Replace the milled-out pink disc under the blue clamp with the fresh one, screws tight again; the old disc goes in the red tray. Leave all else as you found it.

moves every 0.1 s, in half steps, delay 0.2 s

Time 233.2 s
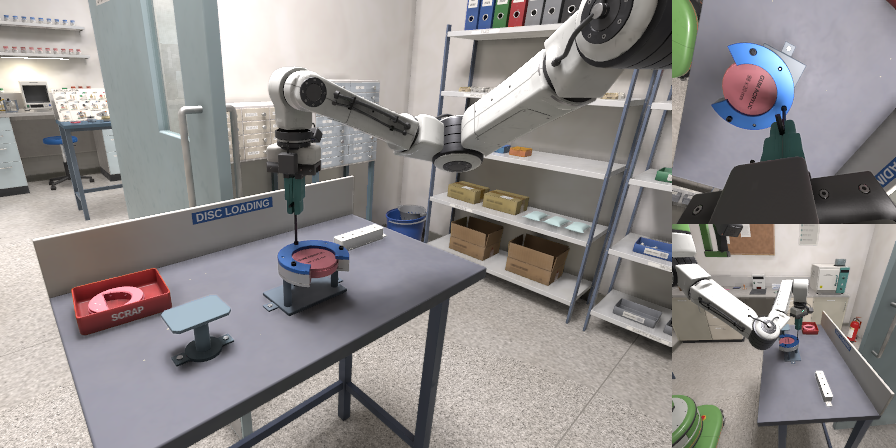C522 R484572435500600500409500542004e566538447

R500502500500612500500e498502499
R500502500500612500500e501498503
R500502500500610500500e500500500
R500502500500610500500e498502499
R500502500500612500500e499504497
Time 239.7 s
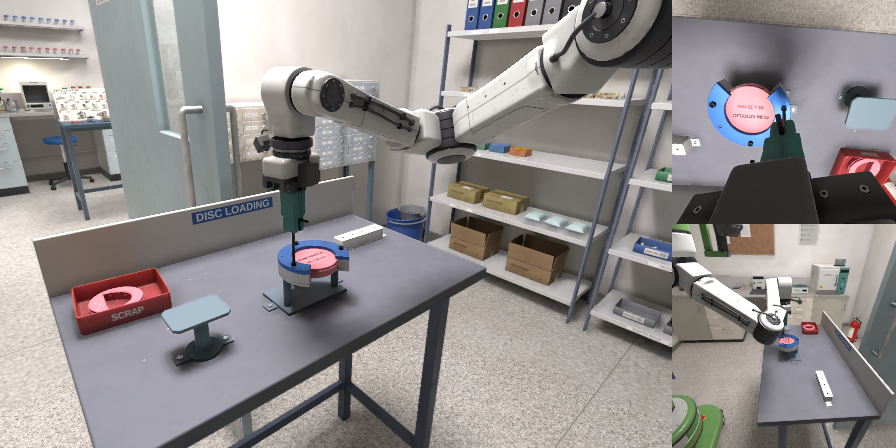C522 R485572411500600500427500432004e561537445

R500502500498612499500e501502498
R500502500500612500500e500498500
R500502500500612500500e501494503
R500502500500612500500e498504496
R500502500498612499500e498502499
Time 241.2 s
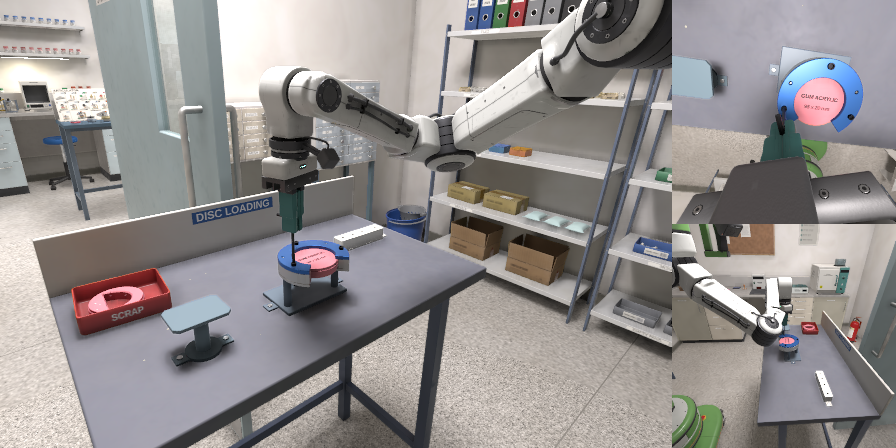C522 R485572411500600500568500573004e560538444

R500502500500604500500e502500501
R500502500500568500500
R500502500497528501500
hold
hold
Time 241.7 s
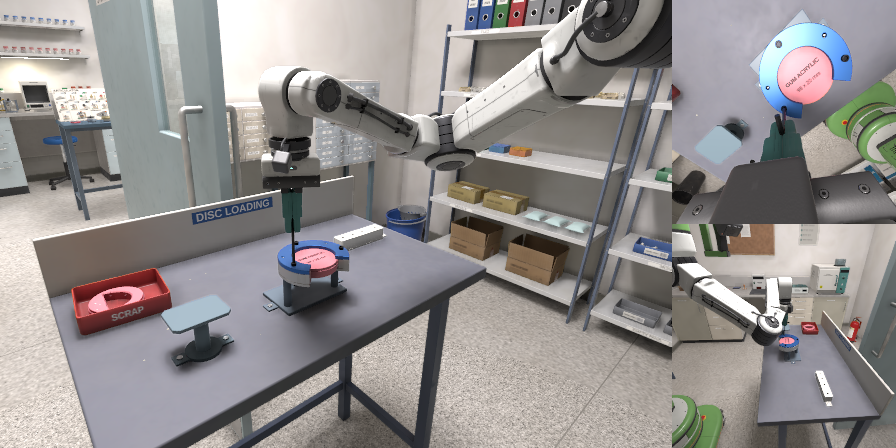C522 R485572411500600500599500513004e560538444

R501502498499494502500
R500496500499486502500
R502476504498486499500
R505456510
R518458535500496500500
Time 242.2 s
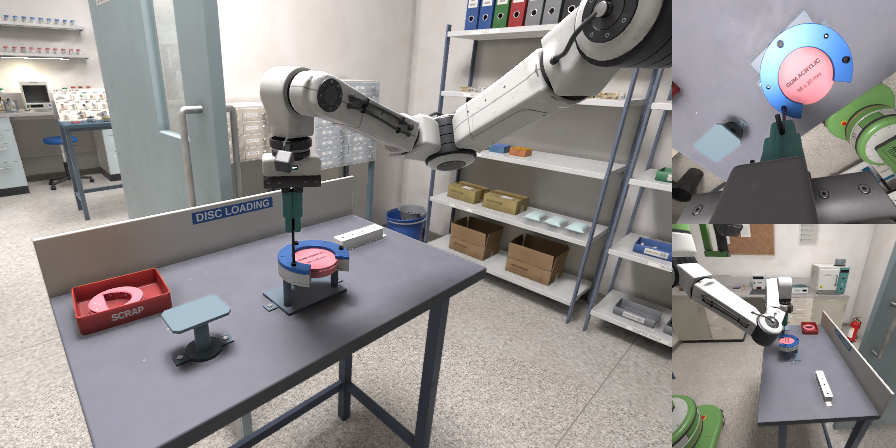C522 R485571412500600500598500519004e561538445

R530472561500494500500
R541490582500490500500
R545502590500486500500
R548510593500482500500
R547510595500480500500
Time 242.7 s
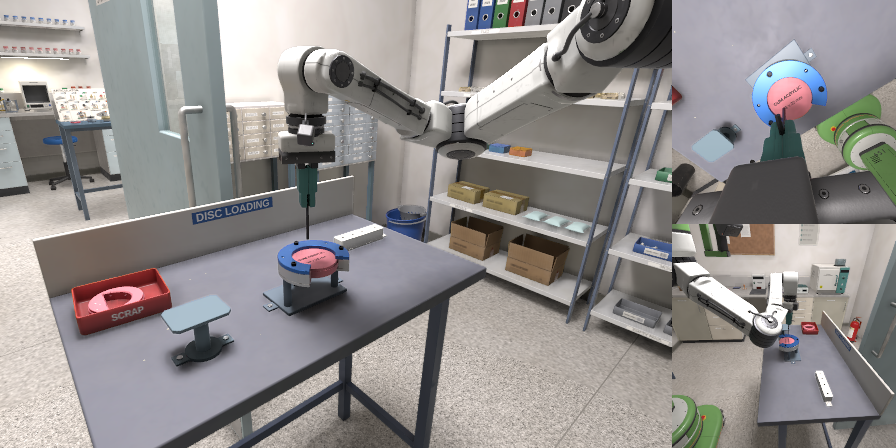C522 R493565428500600500596500527004e572533451

R547514595500480500500
R545518594502478501500
R546520592503476499500
R546522592501476498500
R546524592500476500500e542514493
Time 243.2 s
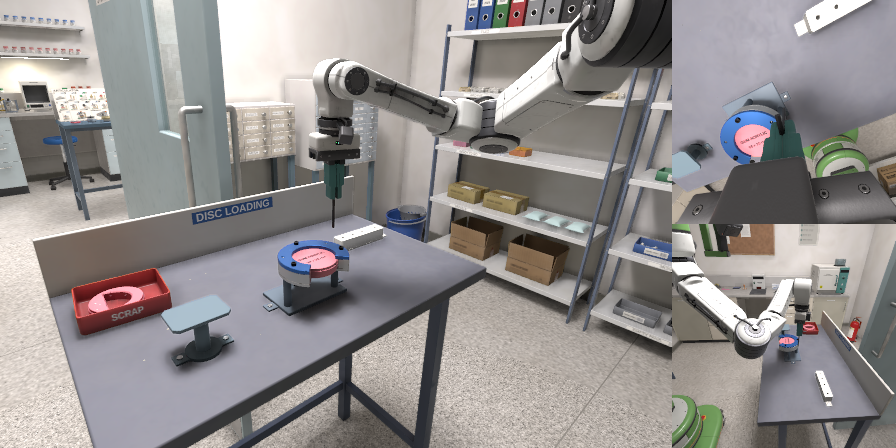C522 R506569453500600500589500545004e590530455

R546526592500476500500e538520488
R544526591500478500500
R545524594502478501500e528502496
R546526592502480501500e521512492
R545526590500482500500e513508494
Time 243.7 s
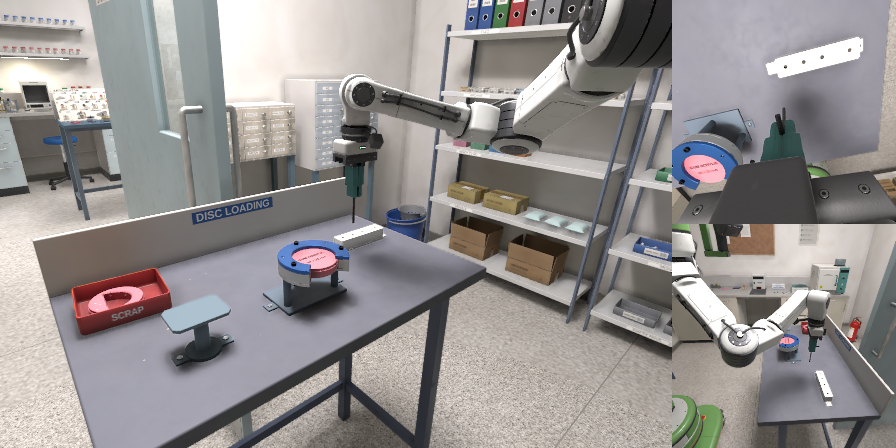C522 R518576478500600499578500563004e599531454

R544524591501484498500e501510494
R545524587503486499500e501504498
R535522569e502498501
R525512551502496501500e497498501
R512506526e494504499
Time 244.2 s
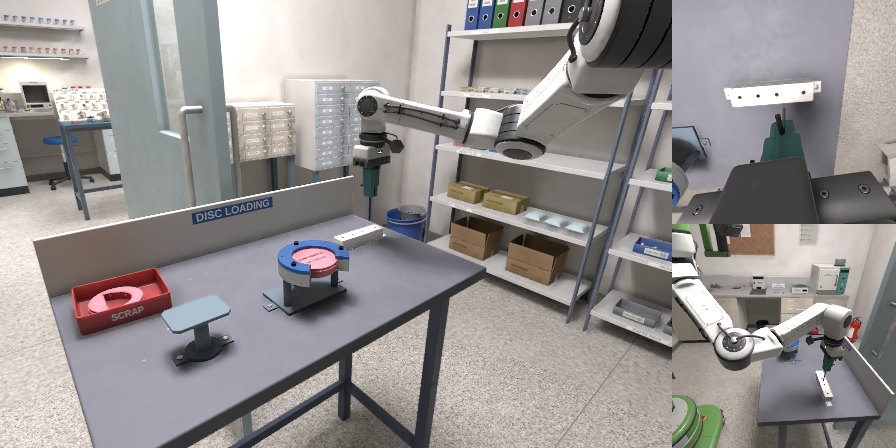C522 R530582500500600500569500572004e601532453

hold
hold
hold
R506514506
R510528511
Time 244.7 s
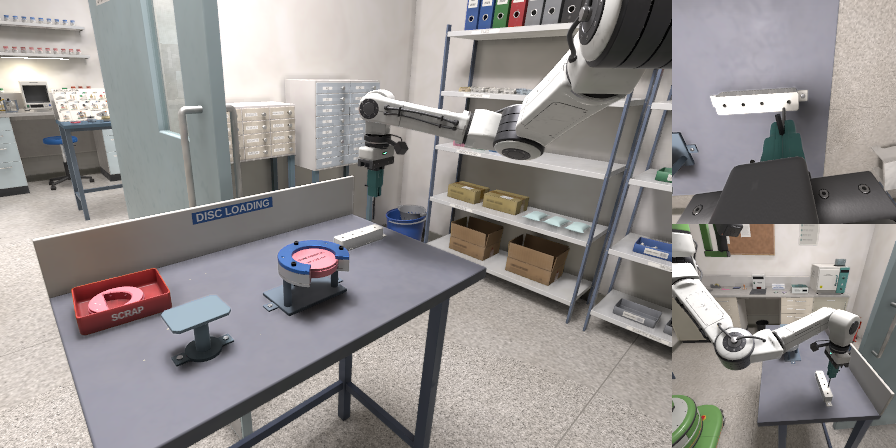C522 R531583504500600500568500573004e600533453

R509534508
R503532502
R502534501
R500536500
R500532500
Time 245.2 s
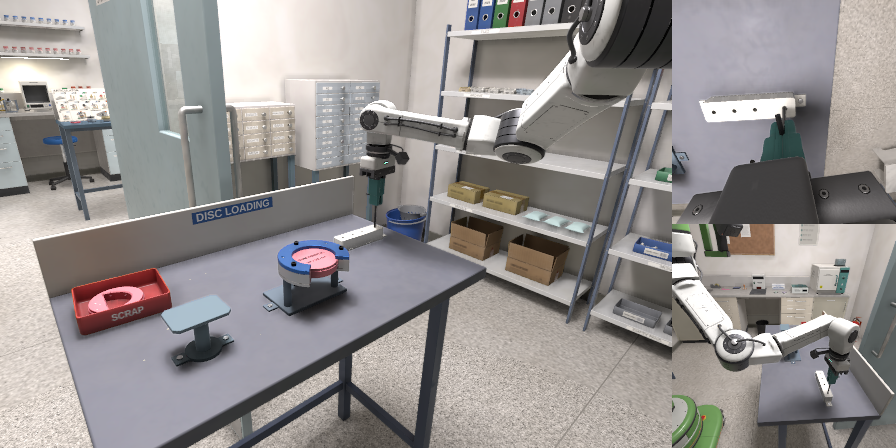C522 R533592505500600500568500573004e600535452

R500526500
R500514500
hold
hold
R500498500500500500518
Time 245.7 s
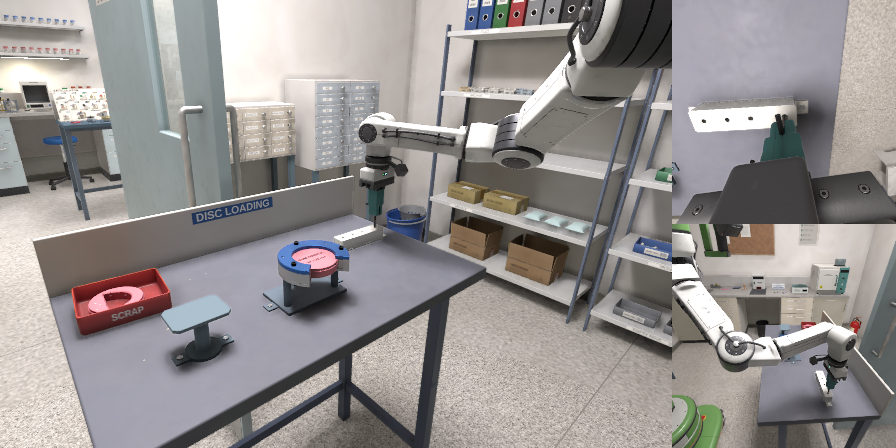C522 R533597505500600500568500573004e599537451

hold
hold
hold
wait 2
R500496500500500500518
R500476500
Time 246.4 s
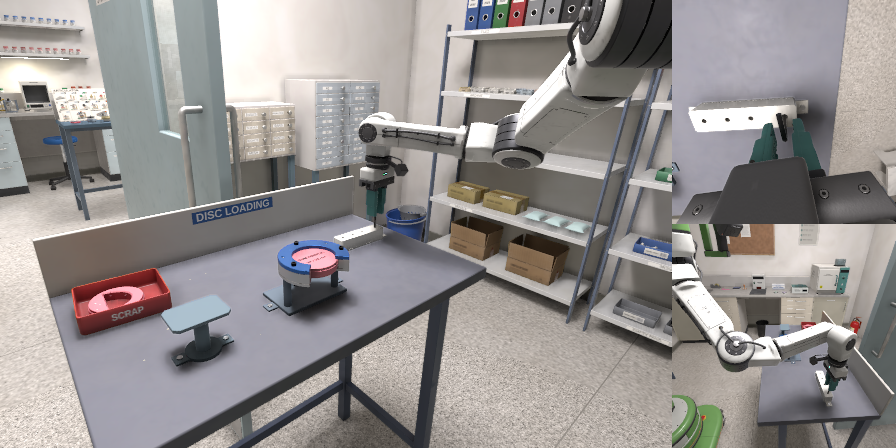C522 R533597505500600500568500573022e599537451

R500454500
R501434498
R501430498
R500436500
R500452500
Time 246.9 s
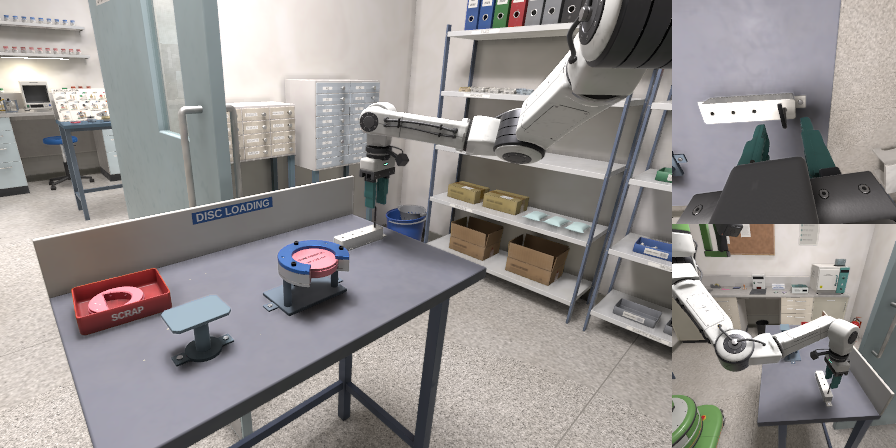C522 R533589505500600500568500573040e600534452

R500474500e498494503
R500490500
hold
hold
hold
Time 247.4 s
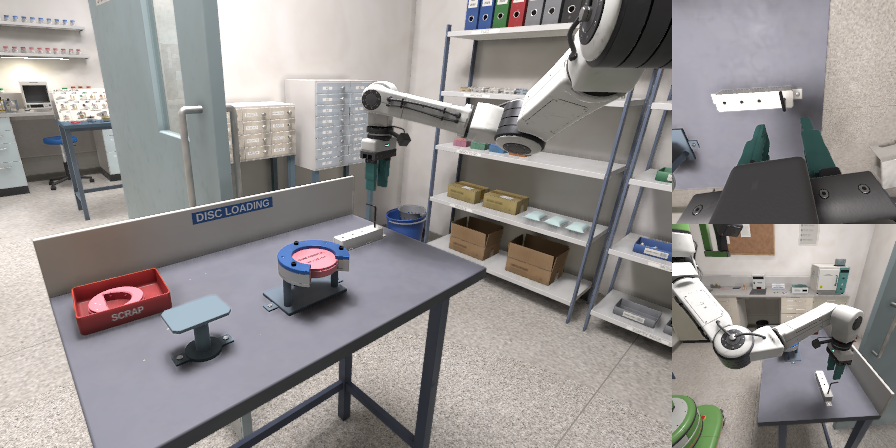C522 R533578505500600500568500573040e601530454

hold
hold
hold
hold
hold
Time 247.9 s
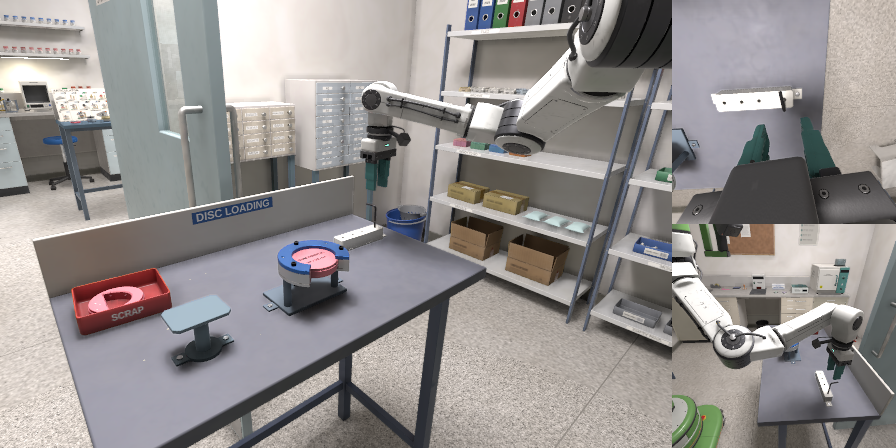C522 R533578506500600500568500573040e601530454

hold
hold
hold
hold
hold
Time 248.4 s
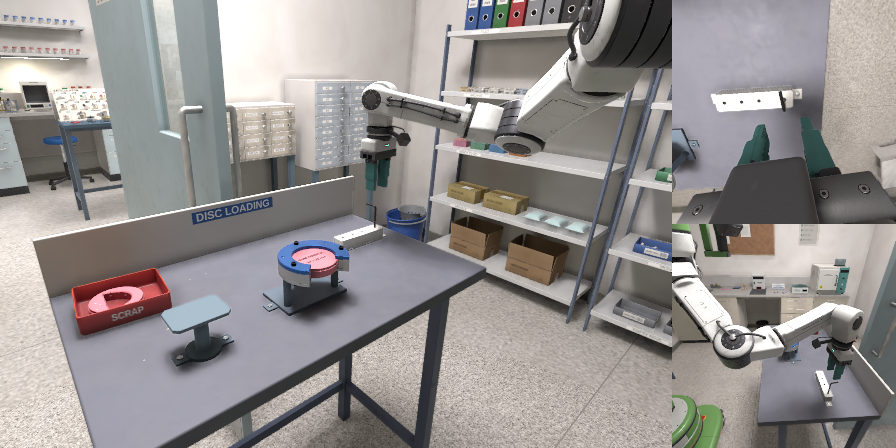C522 R533578506500600500568500573040e601530454

done
